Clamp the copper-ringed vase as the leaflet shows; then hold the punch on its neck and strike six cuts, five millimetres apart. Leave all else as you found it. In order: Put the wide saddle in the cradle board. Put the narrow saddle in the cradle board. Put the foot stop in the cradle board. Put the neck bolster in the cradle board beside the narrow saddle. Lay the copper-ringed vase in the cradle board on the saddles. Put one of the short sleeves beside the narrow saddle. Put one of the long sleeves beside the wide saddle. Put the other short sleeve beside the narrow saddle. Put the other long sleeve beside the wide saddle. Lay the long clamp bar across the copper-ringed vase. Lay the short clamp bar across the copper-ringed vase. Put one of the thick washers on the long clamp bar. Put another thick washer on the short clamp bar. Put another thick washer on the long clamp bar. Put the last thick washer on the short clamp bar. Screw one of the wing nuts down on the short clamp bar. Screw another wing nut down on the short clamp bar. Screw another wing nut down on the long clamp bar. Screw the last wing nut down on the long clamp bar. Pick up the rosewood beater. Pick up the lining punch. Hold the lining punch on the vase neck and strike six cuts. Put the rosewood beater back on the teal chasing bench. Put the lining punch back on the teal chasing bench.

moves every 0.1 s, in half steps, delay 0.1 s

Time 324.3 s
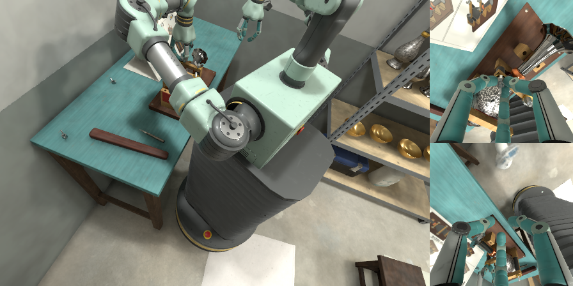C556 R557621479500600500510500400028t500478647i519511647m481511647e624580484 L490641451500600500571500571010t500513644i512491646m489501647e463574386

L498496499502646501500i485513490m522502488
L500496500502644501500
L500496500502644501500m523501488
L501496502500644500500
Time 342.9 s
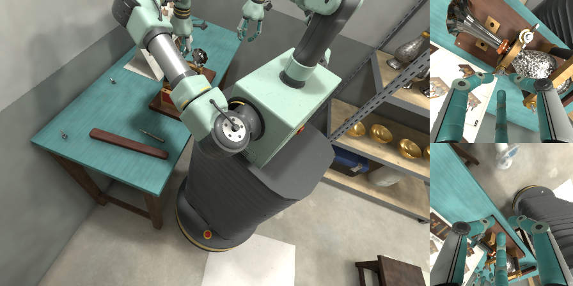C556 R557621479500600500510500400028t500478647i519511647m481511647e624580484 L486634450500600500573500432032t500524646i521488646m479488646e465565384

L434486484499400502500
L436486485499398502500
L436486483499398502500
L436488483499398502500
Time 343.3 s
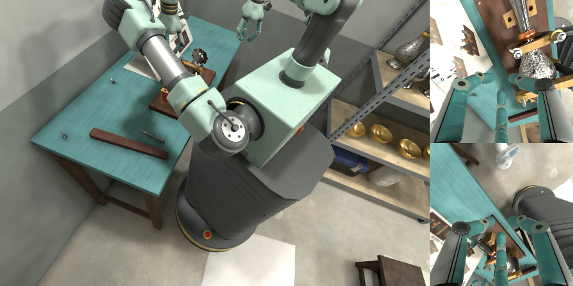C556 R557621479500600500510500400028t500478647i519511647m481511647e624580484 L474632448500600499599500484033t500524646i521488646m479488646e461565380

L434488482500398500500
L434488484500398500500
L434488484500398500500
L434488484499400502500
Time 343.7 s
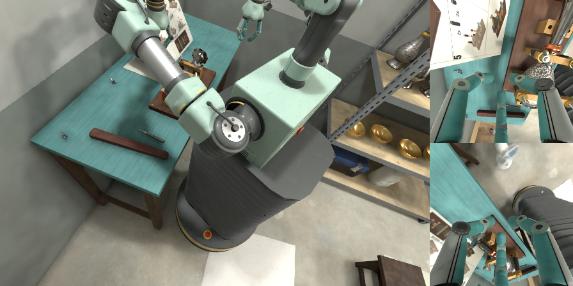C556 R557621479500600500510500400028t500478647i519511647m481511647e624580484 L463630446500600499591501542033t500524646i521488646m479488646e457565377

L436488483499400502500
L434488482500398500500
L434486482500398500500
L434488482498398499500
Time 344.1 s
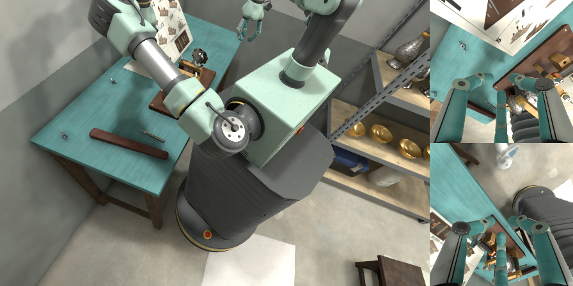C556 R557621479500600500510500400028t500478647i519511647m481511647e624580484 L452628444501600498551501586033t500524646i521488646m479488646e455565374

L434486484498400499500
L436488485500400500500
L436488485500398500500
L436488483500398500500
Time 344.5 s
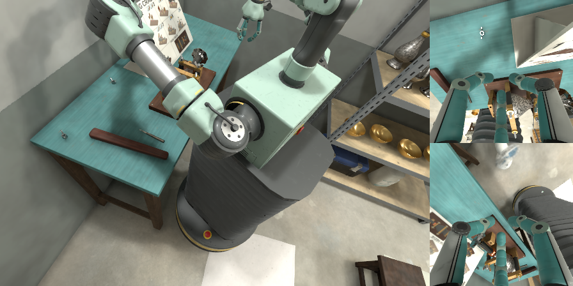C556 R557621479500600500510500400028t500478647i519511647m481511647e624580484 L441626442502600498495502600033t500524646i521488646m479488646e454566373

L434488482500398500500
L434488482500400500500
L436488483500400500500
L436488483501400498500
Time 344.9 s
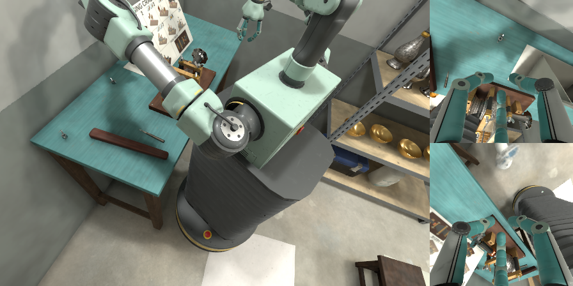C556 R557621479500600500510500400028t500478647i519511647m481511647e624580484 L430625440503600500439502580033t500524646i521488646m479488646e453568373

L440492484501398498500
L445498483500398500500
L456512486500398500500
L466524487500400500500
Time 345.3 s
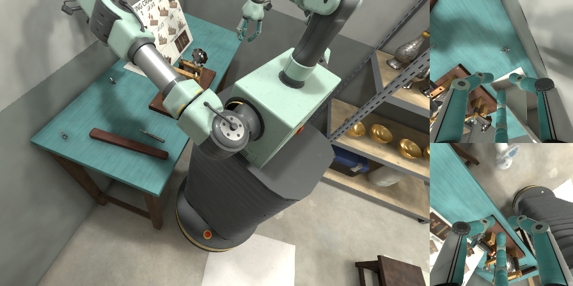C556 R557621479500600500510500400028t500478647i519511647m481511647e625580484 L419624438504600502405503532033t500524646i521488646m479488646e454571376

L480538490502400501500
L488548491502400501500
L495558495502398501500
L499562496502398501500
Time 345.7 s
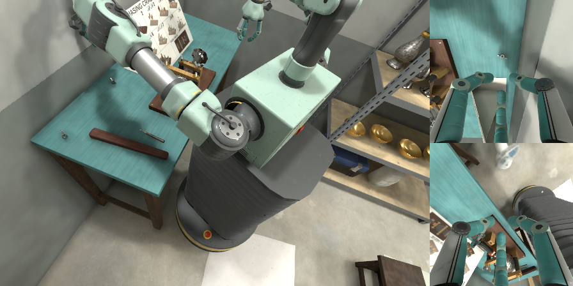C556 R557621479500600500510500400028t500478647i519511647m481511647e625580484 L415631437502600504403503474033t500524646i521488646m479488646e452575374

L501566496502398499500
L501566496502398501500
L501566498502398501500
L501566498502398501500
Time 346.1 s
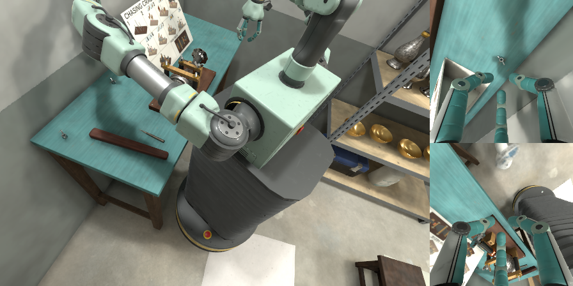C556 R557621479500600500510500400028t500478647i519511647m481511647e625580484 L415642437499600505434503425033t500524646i521488646m479488646e448580371

L501564498502398501500
L501564498502398501500
L502562499502402501500
L502558499502408501500
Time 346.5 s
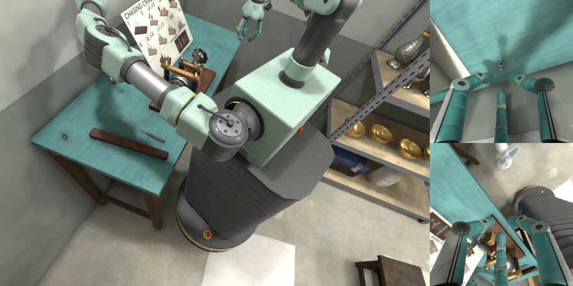C556 R557621479500600500510500400028t500478647i519511647m481511647e625580484 L414653438496600504488503401033t500524646i521488646m479488646e446586371

L501548496502422501500
L501536496500440500500
L501520496500464500500
L501508496
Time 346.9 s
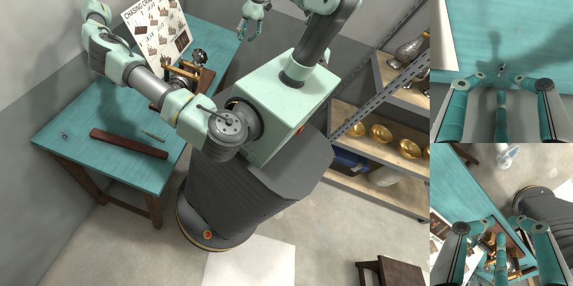C556 R557621479500600500510500400028t500478647i519511647m481511647e625580484 L414662438494600502531504405033t500524646i521488646m479488646e447592372

hold
hold
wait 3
L504498495
hold
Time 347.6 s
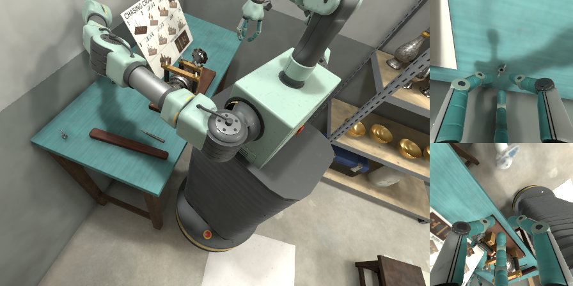C556 R557621479500600500510500400028t500478647i519511647m481511647e625580484 L414663438494600502535504406033t500524646i521488646m479488646e447593373

hold
hold
L505516497502498501500
L507536498502496501500
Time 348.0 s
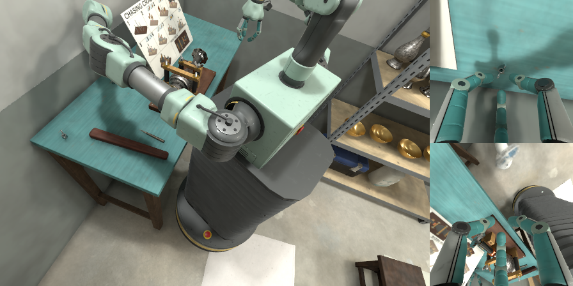C556 R557621479500600500510500400028t500478647i519511647m481511647e625580484 L415663438494600502535504406033t500524646i521488646m479488646e447593373

L507552496
L504554495
L501546496
L501534496
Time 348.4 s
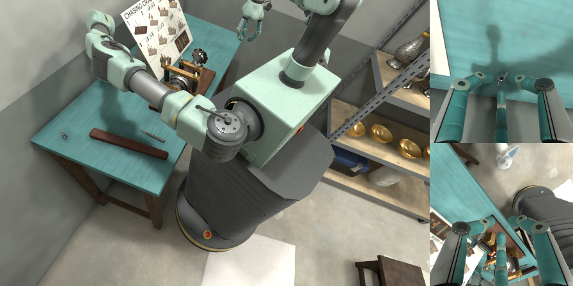C556 R557621479500600500510500400028t500478647i519511647m481511647e625580484 L415671438494600502536504407033t500524646i521488646m479488646e447597373

L503518497
L503506497
hold
hold
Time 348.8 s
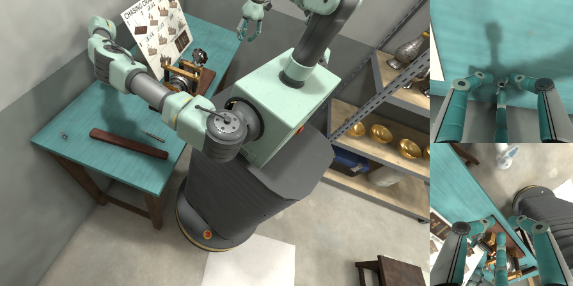C556 R557621479500600500510500400028t500478647i519511647m481511647e625580484 L415675438494600502536504407033t500524646i521488646m479488646e448600373

Lt500496500i496503500m504502500
hold
Lm504502500
Lt500496500i496502500m504502500
Li496502500m504502500
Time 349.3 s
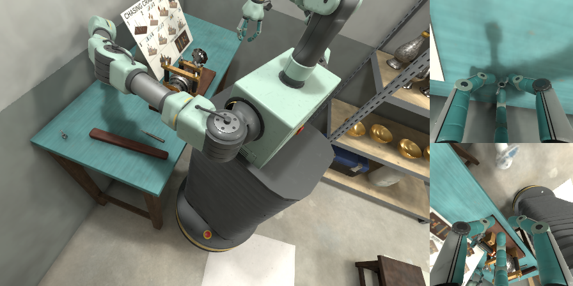C556 R557621479500600500510500400028t500478647i519511647m481511647e625580484 L415675438494600502536504407025t500521646i518490647m482490646e448600373

Lt500496500i496502500m504503500
Lt500496500i496502500m504503500
Lt500496501i496502500m504503500
Lt500496501i500500499m505502500
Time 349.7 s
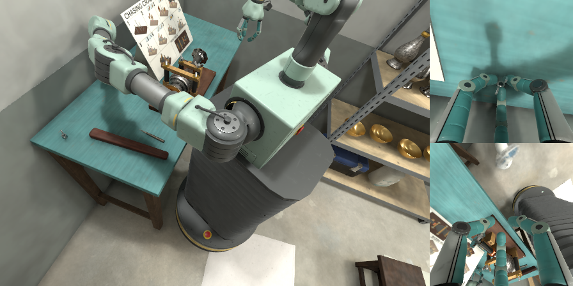C556 R557621479500600500510500400028t500478647i519511647m481511647e625580484 L415675438494600502536504407017t500516646i514492647m486492647e448600373

Lt500498499i495503498m504501498
Lt500495496i490506494m509504494
Lt500491494i484509491m513507492
Lm512506493
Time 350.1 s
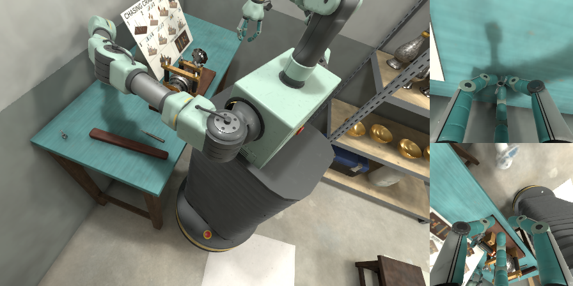C556 R557621479500600500510500400028t500478647i519511647m481511647e625580484 L415675438494600502536504407013t500514646i514492647m489494646e448600373

Lm511505494
hold
hold
L501494496m511504494
L501490496
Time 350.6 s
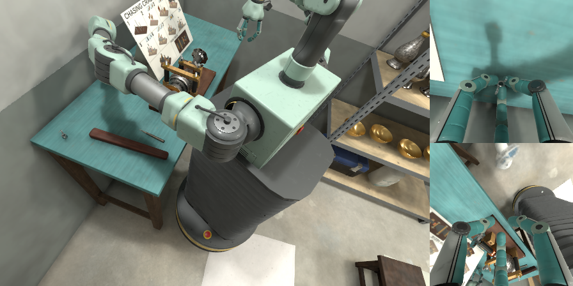C556 R557621479500600500510500400028t500478647i519511647m481511647e625580484 L415675438494600502536504407011t500514645i513493646m489495645e448600373

L501484496
L504480495
L504470495
L505456495
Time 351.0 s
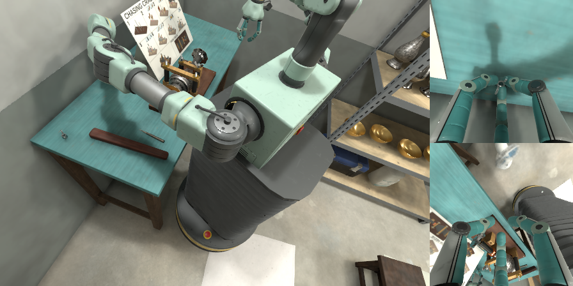C556 R557621479500600500510500400028t500478647i519511647m481511647e625580484 L415673438494600502536504407011t500514645i513493646m489495645e448599373

L521438493500506500500
L542426489501516498500
L570420486501526498500
L590420483503532497500
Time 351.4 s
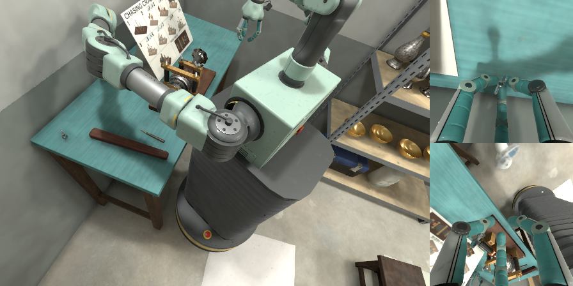C556 R557621479500600500510500400028t500478647i519511647m481511647e625580484 L419663437494600503532504405011t500514645i513493646m489495645e446593370

L602422482503536497500
L605424481502536494500
L607426481502538494500
L606426483502536494500
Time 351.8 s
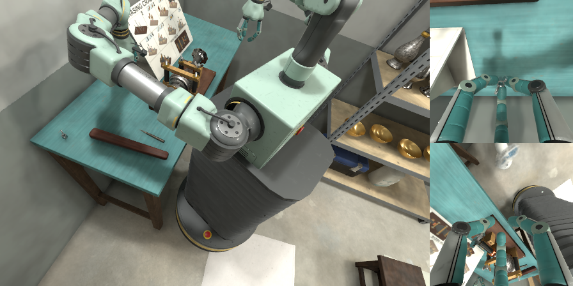C556 R557621479500600500510500400028t500478647i519511647m481511647e625580484 L436650435497600505512506401011t500514645i513493646m489495645e442582362

L604426483501538496500i486509492m511503495
L604424483499538496500
L604424483499538496500
L604424483499536496500
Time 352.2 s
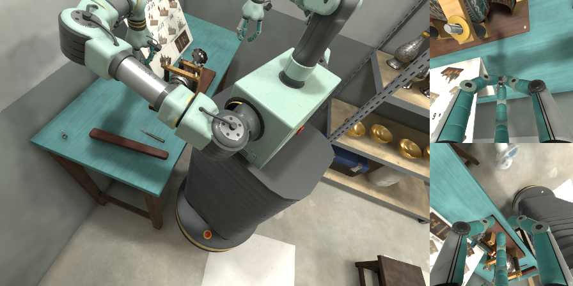C556 R557621479500600500510500400028t500478647i519511647m481511647e625580484 L454638433500600506490506401011t500513645i513493646m489494646e442573359

L600430484501534496500
L592436484501532496500
L568462487501526496500
L546486490499518496500
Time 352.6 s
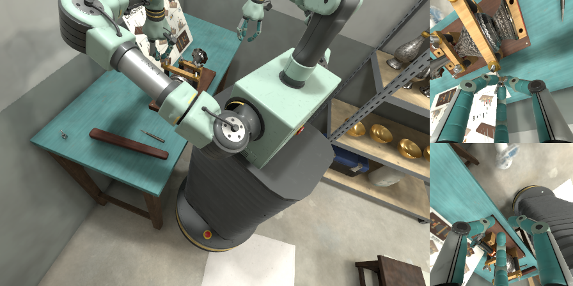C556 R557621479500600500510500400028t500478647i519511647m481511647e624580484 L470627430503600506471507405011t500513645i513493646m489494646e445565360

L522502494
L509504496
hold
hold
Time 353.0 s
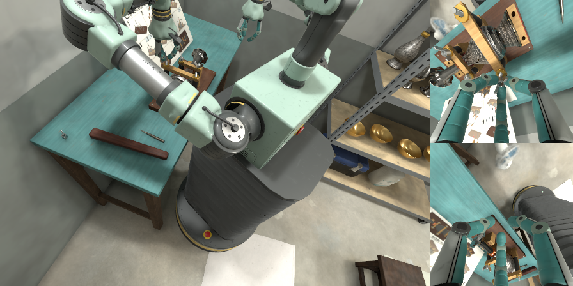C556 R557621479500600500510500400028t500478647i519511647m481511647e624580484 L474627430505600505465507406011t500513645i513493646m489494646e446564360

hold
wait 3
L498498499
hold
hold
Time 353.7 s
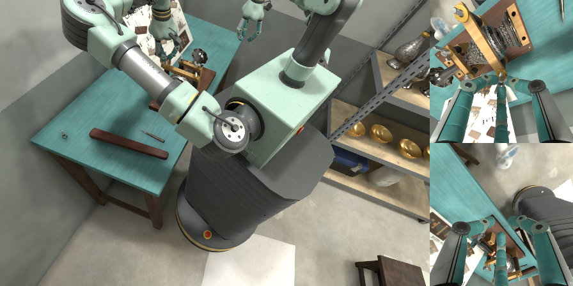C556 R557621479500600500510500400028t500478647i519511647m481511647e624580484 L474627430505600505465507406011t500513645i513493646m489494646e446565361

hold
L503504497
L505510497501500502500
L505514497
L502514499
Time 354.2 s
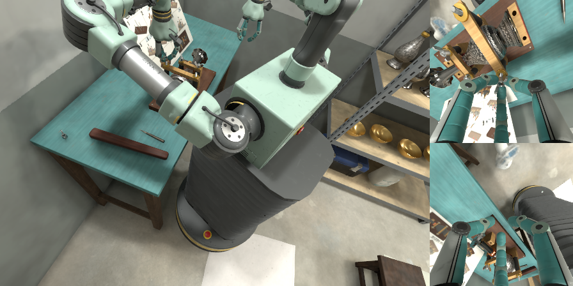C556 R557621479500600500510500400028t500478647i519511647m481511647e624580484 L475628430505600506465507406011t500513645i513493646m489494646e446565361

L501516498t501492496i485508491m510502495
L501518498
L501514496
hold
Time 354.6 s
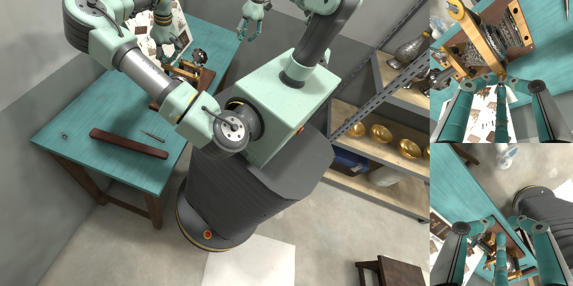C556 R557621479500600500510500400028t500478647i519511647m481511647e624580484 L475631430504600506465507406011t500513645i513493646m489494646e446567362

hold
hold
L501498498498528501500t501490495i481511488m513504493
L501498498497558503500t501489495m514505493
L502498499496596505500t501489494i480512487
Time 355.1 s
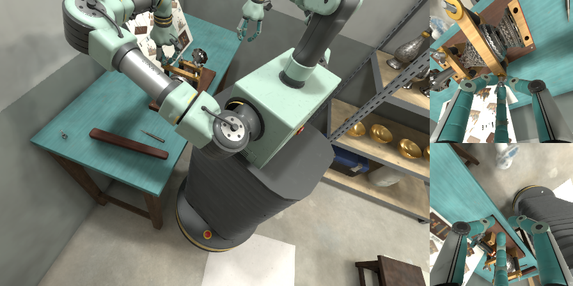C556 R557621479500600500510500400028t500478647i519511647m481511647e624580484 L475632430504600506463507407011t500513645i513493646m489494646e446567362

L502498499496620505500t501490495i481511488
L502498499498636506500t501490494i482511488m515504492
L503498497498640506500t501490494
L503498497500642506500t501490494
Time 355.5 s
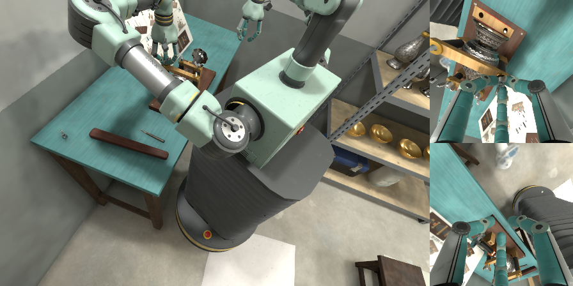C556 R557621479500600500510500400028t500478647i519511647m481511647e624580484 L475632430503600501416503446011t500513645i512493646m489495646e448565364

L503498497500642506500t501490495i483511489m515503493
L503498497501642504500
L501498496501642502500
L501498496502642501500
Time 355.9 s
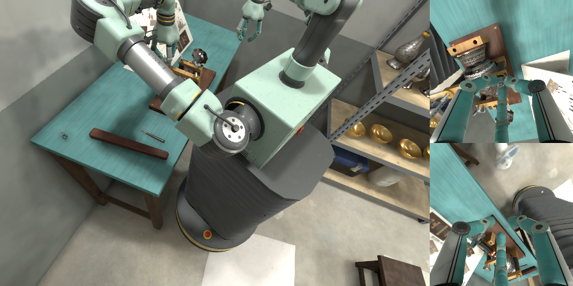C556 R557621479500600500510500400028t500478647i519511647m481511647e624580484 L475632430500600500403500525011t500513645i512493646m489495646e450563365

L499498496500642500500
L499498496500642500500
L499498498500642500500t501489495i482512489m515502493
L499498498502642501500
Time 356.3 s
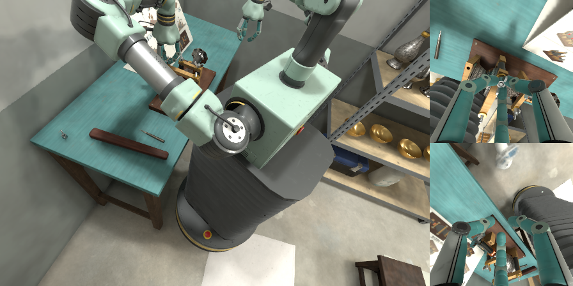C556 R557621479500600500510500400028t500478647i519511647m481511647e624580484 L476632430500600500453500588011t500513645i512493646m488495646e450561365

L499498498502642501500t501490495i483512489m516501493
L499498496502642501500
L499498498500642500500
L499498498500642500500
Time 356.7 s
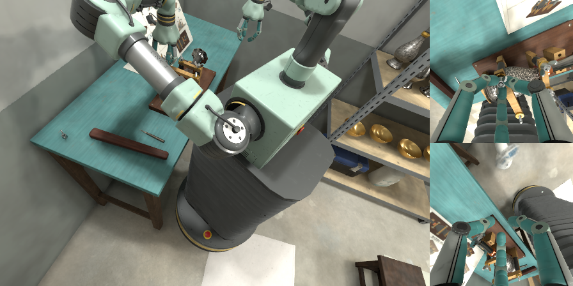C556 R557621479500600500510500400028t500478647i519511647m481511647e624580484 L476632430500600500533500594011t500513645i512493646m488495646e451561365

L499498498500642500500
L499498498502642501500
L501498498502642501500
L501498498502642501500
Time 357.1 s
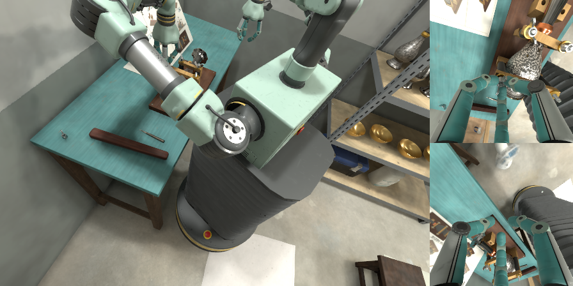C556 R557621479500600500510500400028t500478647i519511647m481511647e624580484 L476632430500600500592500540011t500513645i512493646m488495646e451560365

L500498500500642500500
L500498500500642500500
L500498500500642500500
L501498498500642500500t501490494i482512487m516501492
